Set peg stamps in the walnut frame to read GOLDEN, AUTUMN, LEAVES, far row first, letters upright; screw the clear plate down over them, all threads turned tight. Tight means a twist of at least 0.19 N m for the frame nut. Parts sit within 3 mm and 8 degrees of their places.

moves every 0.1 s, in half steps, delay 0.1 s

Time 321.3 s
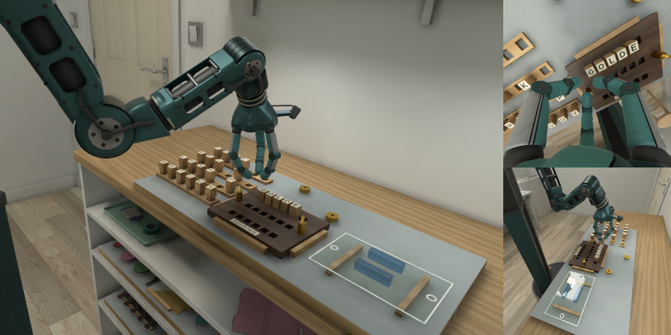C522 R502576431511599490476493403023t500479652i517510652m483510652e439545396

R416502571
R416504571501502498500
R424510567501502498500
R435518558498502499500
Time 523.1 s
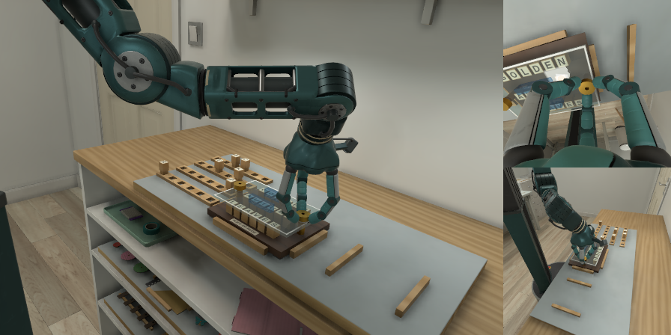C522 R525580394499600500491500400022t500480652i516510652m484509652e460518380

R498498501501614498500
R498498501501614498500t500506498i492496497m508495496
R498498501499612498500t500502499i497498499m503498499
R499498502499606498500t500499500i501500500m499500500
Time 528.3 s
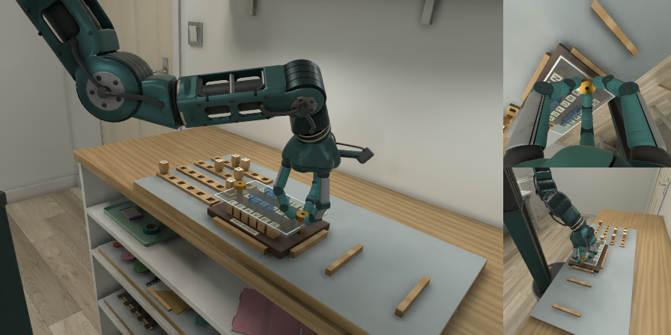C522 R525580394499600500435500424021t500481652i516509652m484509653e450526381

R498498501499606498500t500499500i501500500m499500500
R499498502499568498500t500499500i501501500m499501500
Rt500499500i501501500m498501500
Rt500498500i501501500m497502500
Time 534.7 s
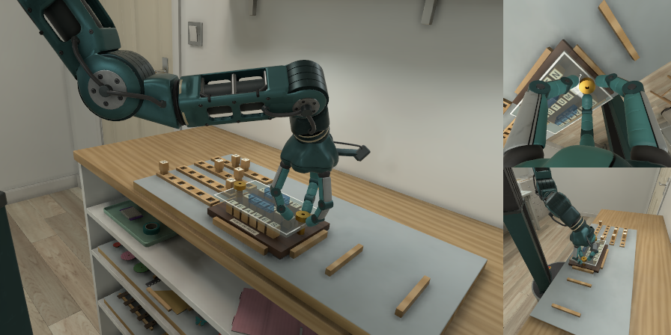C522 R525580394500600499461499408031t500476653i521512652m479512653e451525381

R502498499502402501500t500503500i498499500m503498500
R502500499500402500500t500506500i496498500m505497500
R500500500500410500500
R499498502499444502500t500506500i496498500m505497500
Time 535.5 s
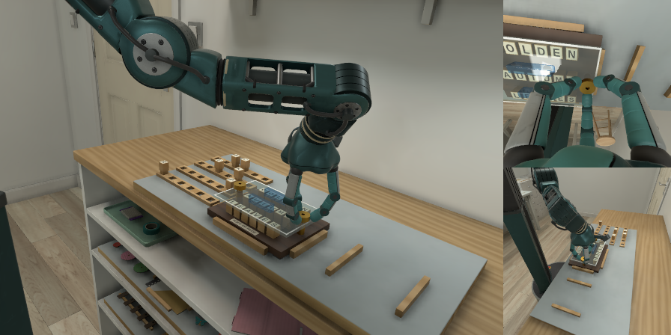C522 R525580394500600500529500404023t500481653i518510653m483510653e466513380

R500498500501598498500
R498498499501600498500
R498498499501600498500
R498500499500598500500
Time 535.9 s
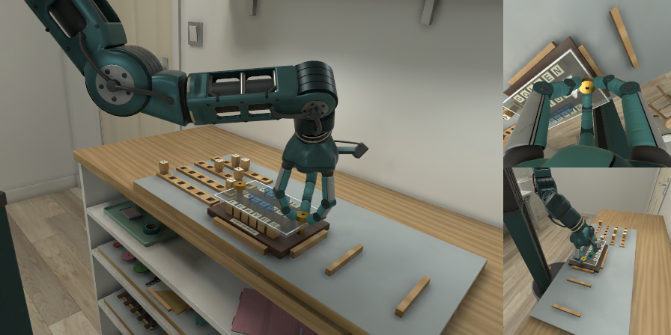C522 R525580394500600500458500409021t500481652i517510652m484509652e454523380

R498500499500598500500t500507497i492496496m508496496
R500500500498598499500t500503499i497498499m503498499
R500500500498592499500t500500499i501500500m499500500
R500500500501558498500t500499500m499501500
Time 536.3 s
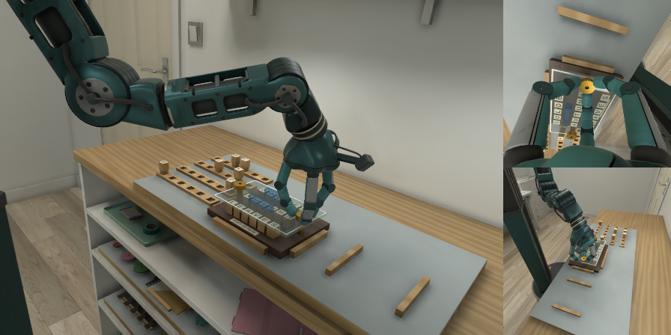C522 R525580394499600500409499458023t500480652i517510652m483510652e445528384

R500500500501522498500t500499500i502501500m499501500
Rt500498500i502501500m499501500
hold
R498500501500494500500i501500500m499501499
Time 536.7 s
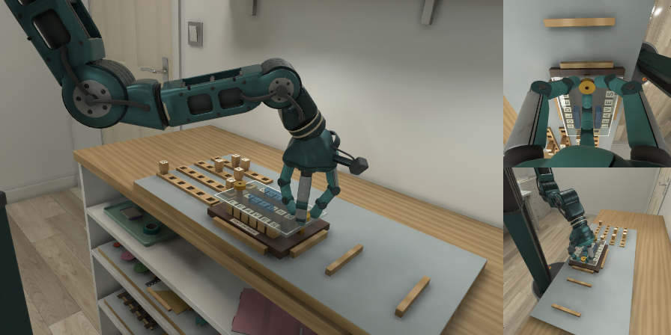C522 R525580394500600500403501475027t500478652i519511652m481511653e443529385

R498500501499466502500
R498500499499436502500m499501500
R501500498500422500500
R502500499500418500500t500499500
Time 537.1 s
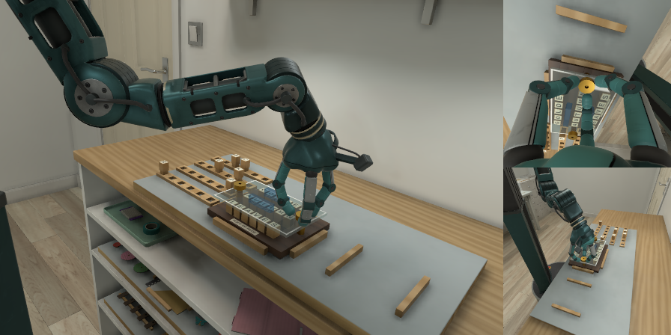C522 R525580394500600500416499446029t500477652i520511652m480511652e444529384

R502502501500418500500
R502502501502422501500i501500500
R500500500502452501500
hold
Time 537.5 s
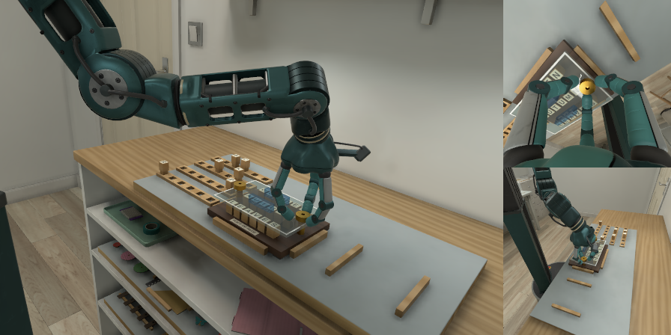C522 R525580394500600500457500409030t500476652i520512652m480512653e451525381

R498500499500498500500
Rt500502500i498499500m503499500
Rt500505500i496498500m504497500
hold
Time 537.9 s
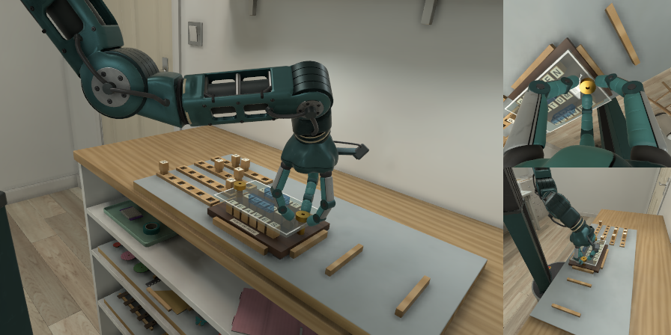C522 R525580394500600500460500408028t500477652i520511652m481511653e452524381

Rt500505500i496498500m505497500
R500502500t500499500i501500500m505497500
Rt500506497i492495496m508495496
Rt500517491i478487487m521488486
Rt500526486i468482478m530483477
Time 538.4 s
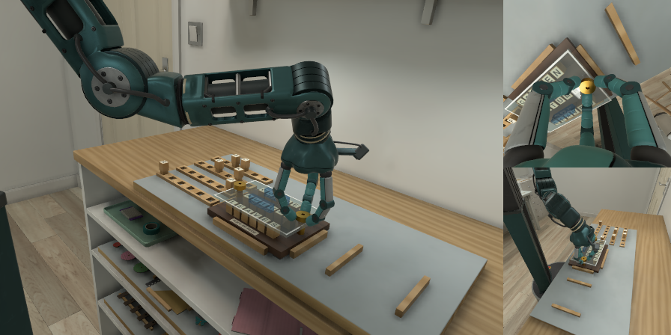C522 R525580394500600500460500408023t500480652i518511653m484509653e452524381

Rt500521489i474485483m524486483
Rt500520490i475485484
Rt500522488i472484481m527484481
Rt500525486i469482477m530483477
R500498500500506500500t500527483i466480473m533481473
R500498500500538500500i466480474
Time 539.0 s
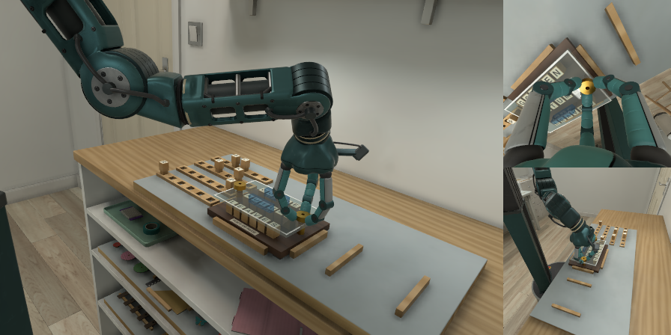C522 R525581394500600500460500408020t500482652i517510652m485508652e452524381

R500500500500574500500t500525485i469482477m530483476
R500498500500592500500t500520489i474484482m525485482
R500498500501590498500t500523487i471483479m528484478
R501498498501572498500t500526485i468481476m531482475
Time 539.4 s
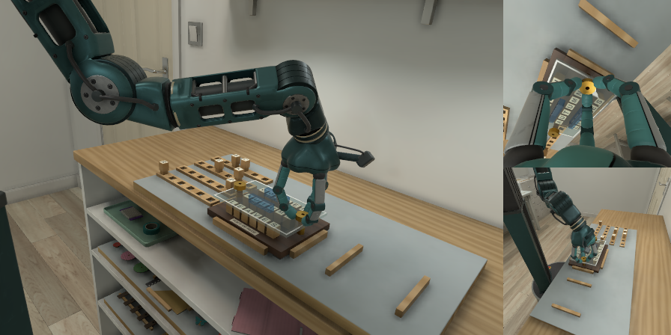C522 R525581394499600500425499434019t500482651i517510652m485508652e446527383

R500498500501552498500t500527484i467480474m533481473
R501498498498536499500m532481474
R501498496498524499500i466480474m530483476
Ri466479474m529483477
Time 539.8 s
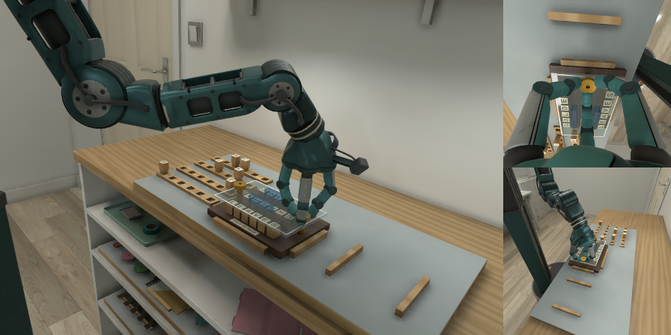C522 R525581395500600500405500470019t500482652i518510652m487507651e443529385

R502498494500506500500
Ri465479473
hold
Rt500521489i472483482m523487485
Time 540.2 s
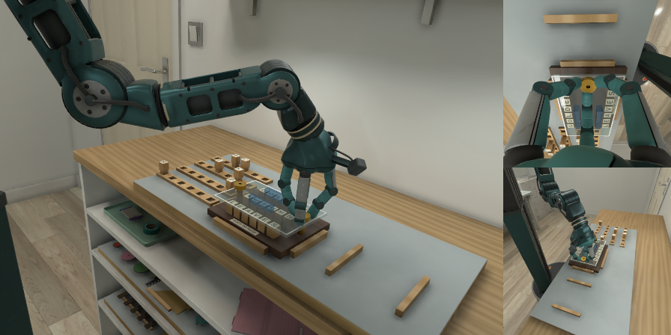C522 R525581395500600500403500475019t500482651i518511652m488507650e442529385

Rt500507497i490494496m508495496
Rt500499500i500500501m499500500
Rt500499500i501500500
Rt500499499i501501499m499500499
Rt500499499i502501499m500500499
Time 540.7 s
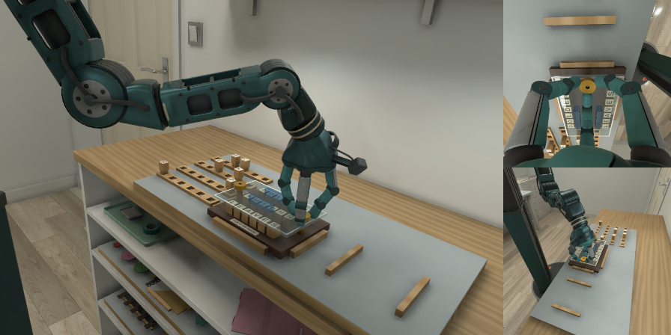C522 R525580394501600500403501475024t500479652i519511653m484509652e442529385

hold
Rt500499500i501500500
Rm502499498
R498490499m503499498
R498476499t500497500i502501500m500500499
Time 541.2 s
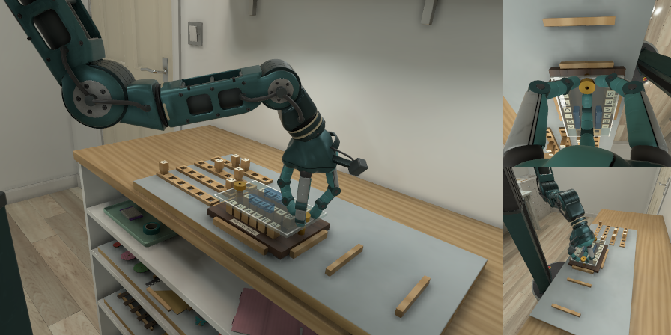C522 R525580394500600500403500476027t500478651i521512652m483510651e442529385

R497456495t500491500i507504500m490506500
R496438486t500485501i512507500m484509502
R491430466t500487501m485509502
R487432446
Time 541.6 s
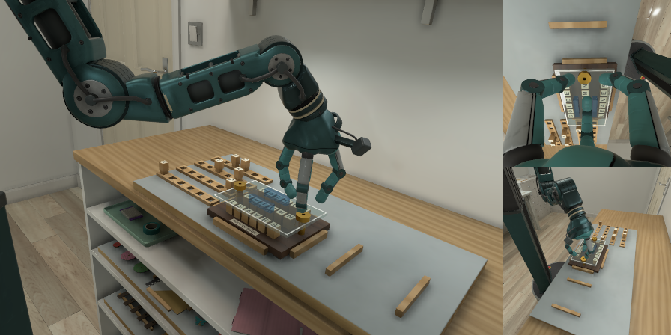C522 R525570392501600500403501475048t500467652i528516652m474515651e443529385

R482440428
R478450420
R479460423
R483466432
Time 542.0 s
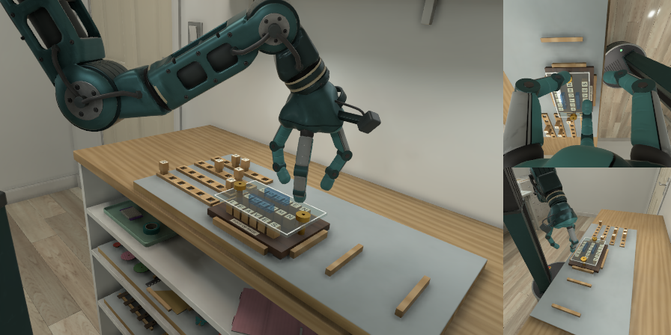C522 R520558377501600500403501475059t500462652i533519652m468519652e444529379

R487474452
R491484472
R495494488
hold
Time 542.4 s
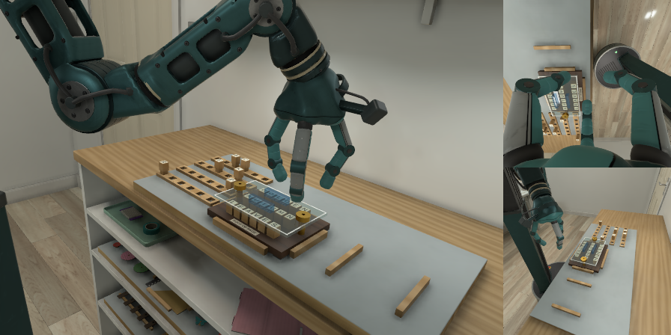C522 R518553368501600500403501475059t500462652i533519652m468519652e444528375

R500500500
hold
hold
hold
R502500501
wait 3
